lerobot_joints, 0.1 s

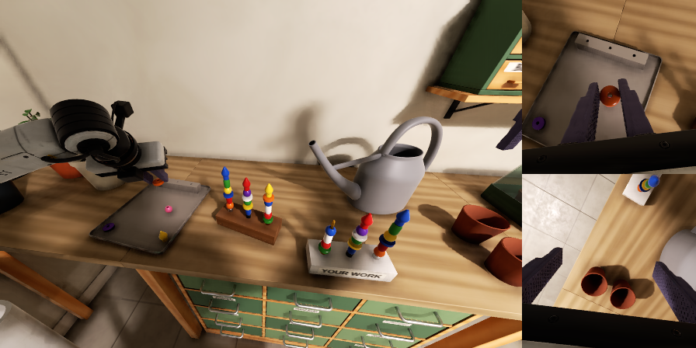R joints 155 55 -125 84 -58 114 -85, 392 -387 327, 0 0 -100, 94 34 0, 128. L joints 89 66 -74 121 -120 93 72, 523 344 153, 58 23 -79, 36 -93 0, 27. Torso joints 310. Base. Head 6 35. Camera 158 9 446, 81 9 -57, 10 -99 0
{"right_j1.pos": 155.2, "right_j2.pos": 54.8, "right_j3.pos": -125.5, "right_j4.pos": 84.4, "right_j5.pos": -58.0, "right_j6.pos": 114.2, "right_j7.pos": -84.7, "right_grip.pos": 100, "left_j1.pos": 88.7, "left_j2.pos": 65.7, "left_j3.pos": -73.9, "left_j4.pos": 121.0, "left_j5.pos": -119.9, "left_j6.pos": 92.7, "left_j7.pos": 72.1, "left_grip.pos": 21, "t1.pos": 309.7, "forward.pos": 0.0, "left.pos": 0.0, "turn_left.pos": 0.0, "pan.pos": 6.0, "tilt.pos": 35.0}

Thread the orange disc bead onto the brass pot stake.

{"right_j1.pos": 155.1, "right_j2.pos": 55.1, "right_j3.pos": -125.5, "right_j4.pos": 84.7, "right_j5.pos": -58.1, "right_j6.pos": 114.0, "right_j7.pos": -84.6, "right_grip.pos": 100, "left_j1.pos": 94.7, "left_j2.pos": 62.3, "left_j3.pos": -72.0, "left_j4.pos": 123.1, "left_j5.pos": -112.9, "left_j6.pos": 95.6, "left_j7.pos": 69.0, "left_grip.pos": 0, "t1.pos": 311.7, "forward.pos": -0.1, "left.pos": 0.0, "turn_left.pos": 0.0, "pan.pos": 6.0, "tilt.pos": 35.0}
